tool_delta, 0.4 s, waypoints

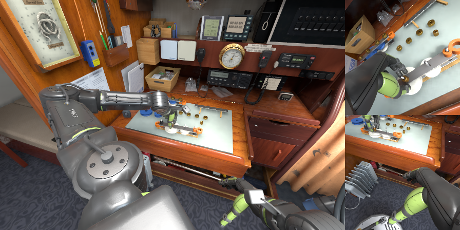R 155 466 165, -51 86 5, 29 12 95, 96, tips 15 -12 123, 21 106 124, 4 106 125, -13 107 122, -28 104 102. L -3 479 528, 0 100 0, -30 0 -95, 25, tips 15 -27 125, 24 -67 126, 6 -66 125, -10 -40 63, -22 -39 56. Base. Head 59 38. Camera 530, 0 62 78, 100 0 0

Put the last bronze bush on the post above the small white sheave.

R500500500500500501500 L512491467500500499499t500499499i500500500m500500500r500500502l500500503 B500500500
